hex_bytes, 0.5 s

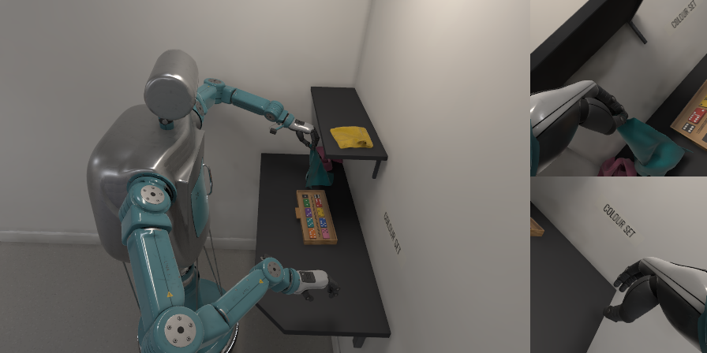R 180 839 529, 33 94 5, 93 -34 14, 42, tips 15 18 124, 21 75 125, 4 75 125. L 218 753 1181, 40 91 -11, -87 42 25, 0, tips 15 -47 121, 22 -52 125, 6 -51 124. Base. Camera 961, 2 61 79, 100 -3 0

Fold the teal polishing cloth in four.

8008008008008008008F980080080080080080080080080090A8F05887F382D82FFFF800800800800800800800800800800800800
